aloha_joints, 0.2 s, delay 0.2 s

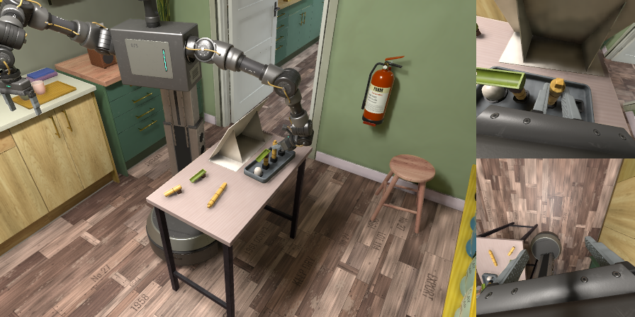R joints 128 27 -129 85 -75 35 140, 578 -310 515, 0 0 -100, 0 -100 0, 110. L joints 25 79 -122 67 -21 62 -34, -13 573 109, -31 -73 -61, -92 39 0, 23. Torso joints 913. Base. Camera 1463 804 1134, -77 -23 -60, -28 96 -1
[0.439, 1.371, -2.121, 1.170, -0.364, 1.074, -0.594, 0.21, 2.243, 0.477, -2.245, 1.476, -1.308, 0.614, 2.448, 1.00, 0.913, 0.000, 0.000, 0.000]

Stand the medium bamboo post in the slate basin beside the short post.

[0.456, 1.386, -2.122, 1.205, -0.379, 1.043, -0.604, 0.32, 2.244, 0.478, -2.247, 1.473, -1.310, 0.616, 2.443, 1.00, 0.912, 0.000, 0.000, 0.001]
